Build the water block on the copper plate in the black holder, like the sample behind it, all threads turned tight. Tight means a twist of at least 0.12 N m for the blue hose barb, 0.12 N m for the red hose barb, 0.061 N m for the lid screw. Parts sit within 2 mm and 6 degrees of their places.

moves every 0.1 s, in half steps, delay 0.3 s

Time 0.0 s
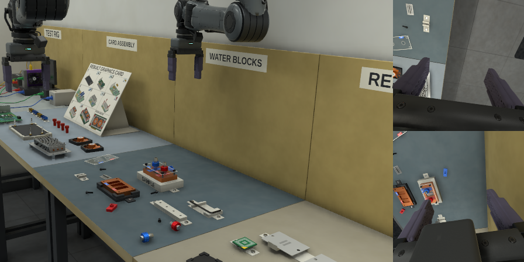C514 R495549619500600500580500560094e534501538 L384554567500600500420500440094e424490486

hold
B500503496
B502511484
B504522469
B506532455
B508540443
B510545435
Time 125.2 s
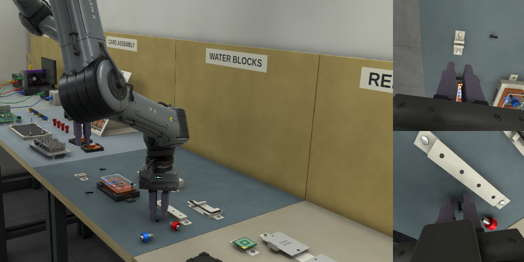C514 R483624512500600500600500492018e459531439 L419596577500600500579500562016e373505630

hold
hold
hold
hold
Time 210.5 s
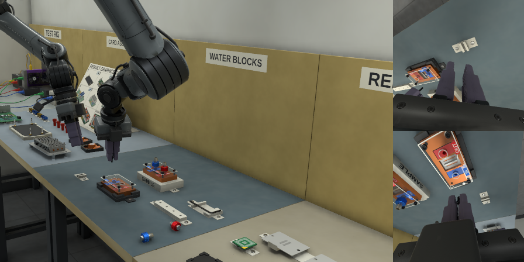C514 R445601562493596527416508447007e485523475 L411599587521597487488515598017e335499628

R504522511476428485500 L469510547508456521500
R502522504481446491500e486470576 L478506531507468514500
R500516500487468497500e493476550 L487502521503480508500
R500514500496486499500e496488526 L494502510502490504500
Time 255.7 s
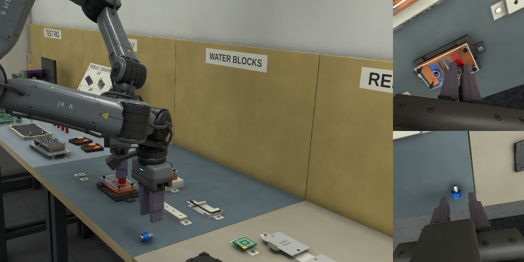C514 R481609482500600500560500420035e409528439 L453611548500600500479500402009e430492600

L502506501500616500500e498504499
L500506500501602498500e490512505
L500506500500584497500e488516505
L500506500500562500500e489512504
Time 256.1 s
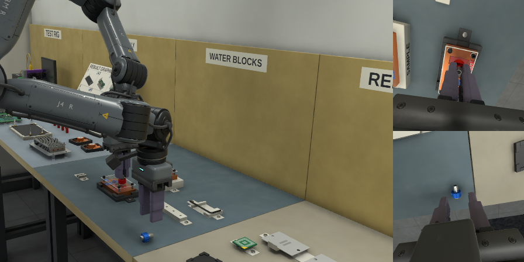C514 R480609482500600500560500420035e409528439 L453611549500600500411500455009e430492600

L500506500500542500520e492512501
L500506500500522500500
L500506500500508500500
hold
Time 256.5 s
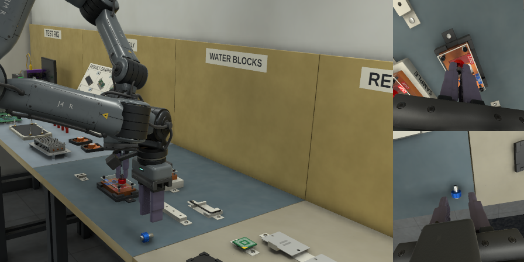C514 R481609482500600500560500420035e409528439 L453611549500600500400500502009e428494601

hold
hold
L500500500500492500500
L500500497500450500500
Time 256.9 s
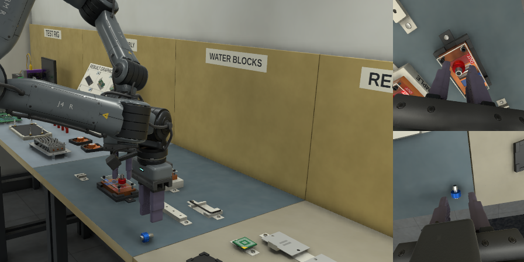C514 R481609482500600500560500420035e409528439 L454611549500600500400500505029e428494601

L500502497500406500500
L498502499500386500500
L500502500500382500500
L502502501500380500500
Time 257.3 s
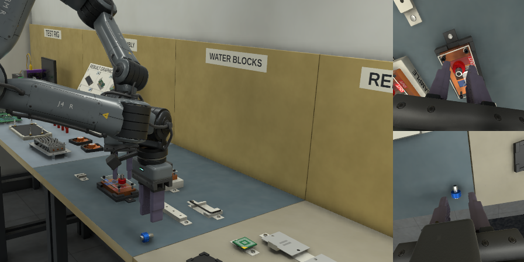C514 R481609482500600500560500420035e409528439 L454612548500600500405500469029e425498602

L500502500500380500500
L500502500500382500500
L500504500500382500500
L500502500500382500500
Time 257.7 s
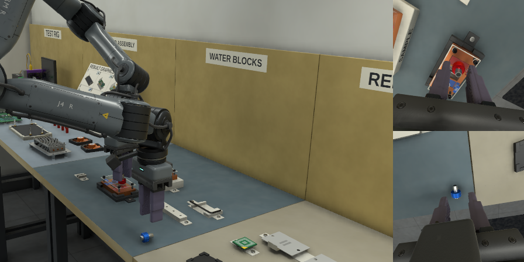C514 R481609482500600500560500420035e409528439 L454612548500600500466500406029e416508603

L500502500500382500500
L500502500500382500500
L500502500500382500500
L500502500500382500500
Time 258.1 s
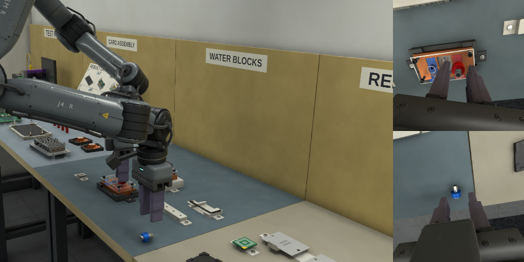C514 R481609482500600500560500420035e409528439 L454612548500600500552500415029e407516601

L500504500500382500500
L498504499500382500500
L498502499500382500500
L500500500500382500500
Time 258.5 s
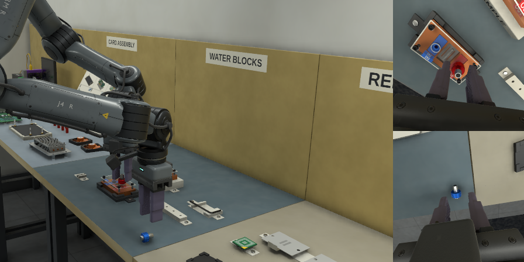C514 R481609482500600500560500420035e409528439 L454613548500600500599500488029e398524596

L501502498500382500500
L501502498500382500500
L500502500500382500471
L500502500500382500500
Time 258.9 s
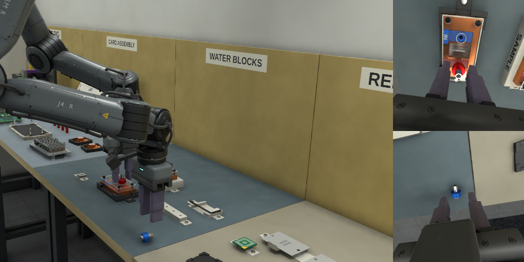C514 R481609482500600500560500420035e409528439 L454613548500600499572500570029e388531588

L500502500500392500500
L500502500500432500500
hold
hold
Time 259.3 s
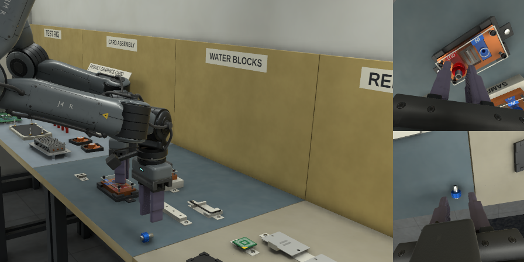C514 R481609482500600500560500420035e409528439 L454613548500600499492501600021e378536577

hold
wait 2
L500502500501548498500
L500502500501594498500
L500502500500610500500
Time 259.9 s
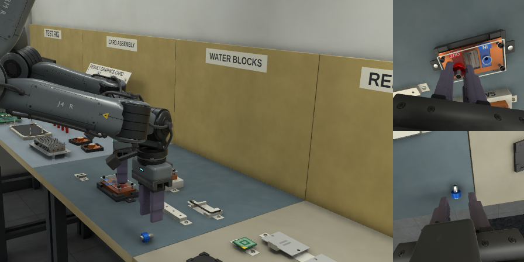C514 R481609482500600500560500420035e409528439 L454613548500600499481501598020e376536576

L500502500500612500500
L500502500501614498500
L500502500501614498500
L500502500500612500500
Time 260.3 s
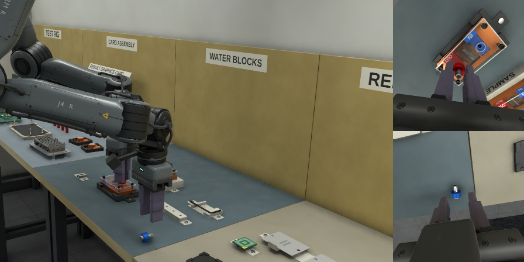C514 R481609482500600500560500420035e409528439 L453613548500600499552501585020e384533584

L500502500501612498500
L500502500501614498500
L500500500500612500500
L500500500500610500500
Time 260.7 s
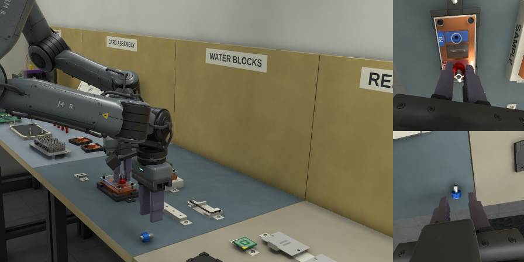C514 R481609482500600500560500420035e409528439 L453613548500600499598500519020e394527593

L500500500501612498500
L500500500501610498500
L500502500500610500500
L500502500500608500500
